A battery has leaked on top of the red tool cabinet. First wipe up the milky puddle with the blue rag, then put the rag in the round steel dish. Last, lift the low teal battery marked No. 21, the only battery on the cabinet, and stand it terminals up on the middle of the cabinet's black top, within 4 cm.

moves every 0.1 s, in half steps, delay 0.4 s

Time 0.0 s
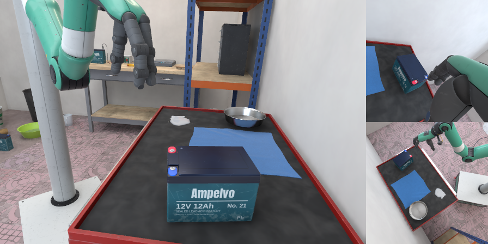C521 R473518366500600500561500420119t521486652i530630654m506630655

hold
R508504503t500506501i500494501m500494500
R518510508t500511501i500489501m500488500
R536520517502500499500t500511501i500488500m500488500
R556530525t500512500i500489500m500488500
R571540533500498497500t500512500i500489500m500488500
R577544536502498496500t500512500i500488500m500488500
R580546537502498496500t500504500i500497500m500499500
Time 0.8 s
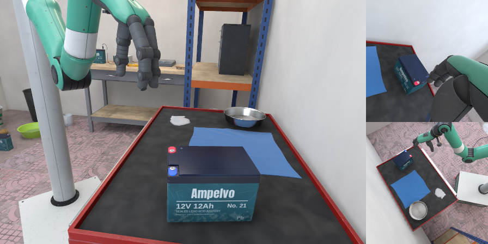C521 R477521367501600500560500420102t521497653i530618655m506620654

R583544537500498494500t501515500i500491500m500496500
R583544537500498494500t500503500i500497500m500496500
R580546537502498496500t500508500i500494500
R581546538502498496500t499496500i500501500
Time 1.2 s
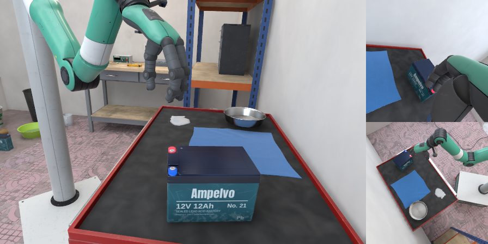C521 R493530375502600502561500421077t521509653i530606655m506607655

R583544537500498494500
R583544537500498494500i500502500
R581544535500500494500
R578542535500500494500
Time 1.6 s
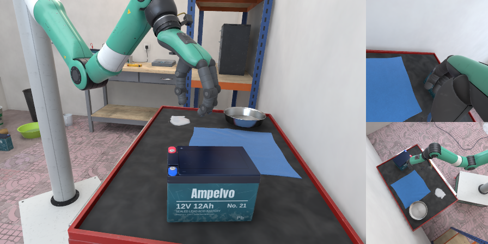C521 R511540383504600503563500422066t522516653i530601655m506604655

R573540535502498496500
R558532527502498496500
R541522517
R524510509
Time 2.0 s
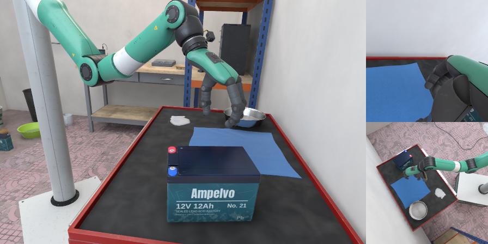C521 R527549390507600504563499422070t521513653i530603655m506603655

R508502503500500497500
hold
hold
R500508500
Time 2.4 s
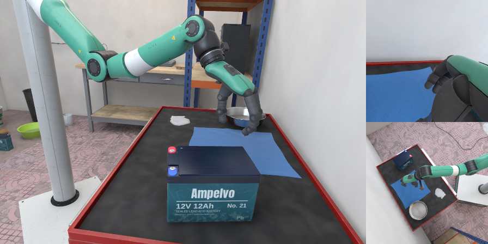C521 R539555396508600505564499423070t521513653i530603655m506603655

R500520500
R503532500
R504540502
R503542503
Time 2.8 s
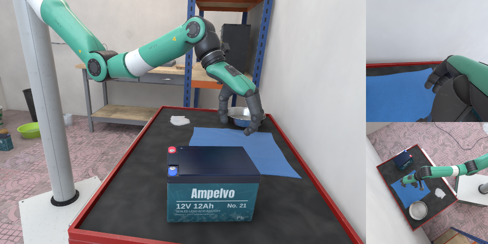C521 R539556396509599506564499423070t521513653i530603655m506603655

R501538502
R501532502
R500524500
R500516500
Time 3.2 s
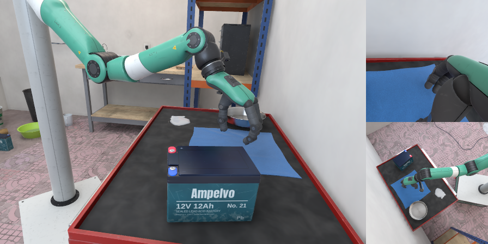C521 R540564396509599506564499423070t521513653i530603655m506603655

R500510500
hold
hold
R498506501500500500500t500505500i500495500m500495500
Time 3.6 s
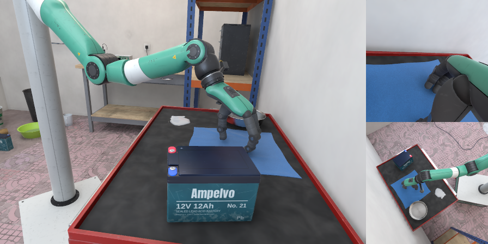C521 R540569396509599506564499423070t521513653i530603655m506603655

hold
Ri500495500
Rt500504500i500495500m500495500
R500504500t500504500i500495500
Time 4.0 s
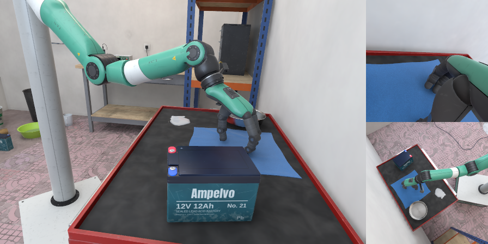C521 R540570396509599505564498423070t521512653i530603655m506603654

Rt500504500i500495500m500496501
Rt500505500i500495500m500496501
Rt500505500i500494500m500495500
Rt500505500i500494500m500495500
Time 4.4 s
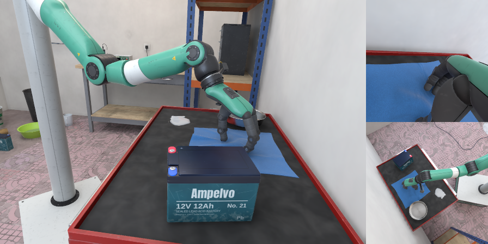C521 R540570396509599505564498423060t521516653i530596655m506597654

R498504501500500500500t500505500i500494500m500495500
R498504501499500498500t500505500i500494500m500495500
Rt500505500i500494500m500495500
Rt500506500i500494500m500495500
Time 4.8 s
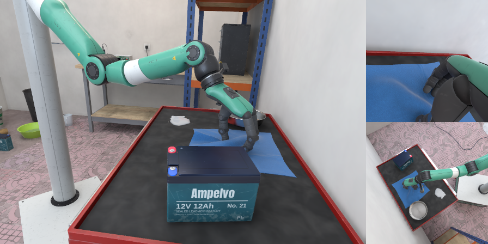C521 R540570396509599505564498423048t521521653i530588655m506591654

Rt500506500i500494500m500495500
Rt500506500i500494500m500495500
R500504500499500498500t500506500i500494500m500495500
Rt500506500i500494500m500495500
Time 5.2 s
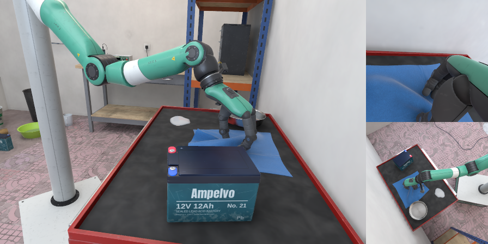C521 R540570396510599504564497423037t522526654i530580655m506585654

R498504501499500498500t500507500i500494500m500495500
Rt500506500i500494500m500495500
Rt499507500i500493500m500495500
Rt499507500i500493500m500495500
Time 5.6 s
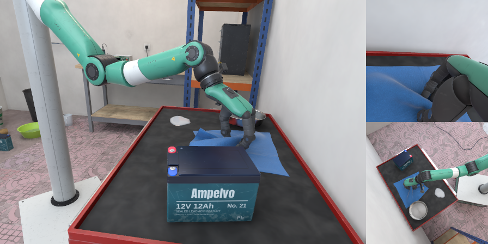C521 R540570396510599504564497423025t522531654i530574655m506579655

Rt499507500i500493499m500495500
Rt500507500m500495500
Rt500507499m500495500
Rt500508499m500495500
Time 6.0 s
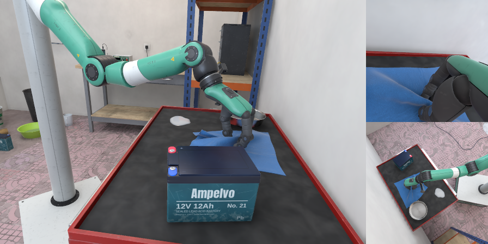C521 R540570396511599504564496423009t522540654i530566655m506573655

Rt500503499m500495500
Ri500497499m500495500
Rt500509498i500493498m500499499
Rt502522493i499485494m500496497
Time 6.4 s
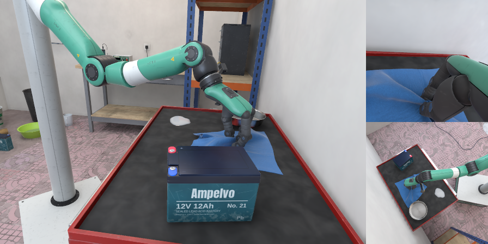C521 R540570396511599504564496423000t521545654i530563655m506566655

Rt504533486i498478490m500493495
Rt504538483i498475488m500492495
R500502500m501494497
Rt504535484
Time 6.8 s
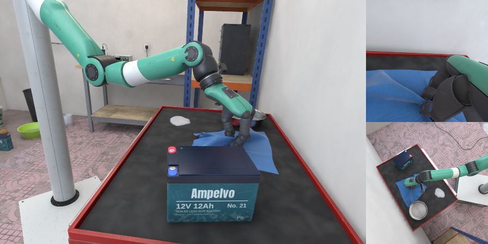C521 R540570396511599504564496423000t521545654i530563655m506562654

hold
hold
R497492505500500497500
R491478511502500496500
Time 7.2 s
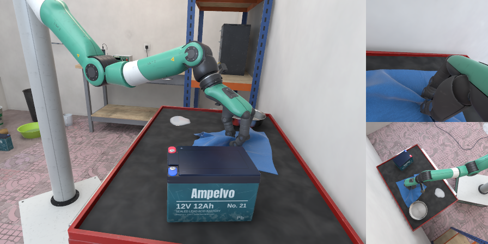C521 R540570396511599504564496423000t521547653i530563655m506560652

R483462517505502493500
R476448524505502490500
R466442535508502488500
R459442544511502482500
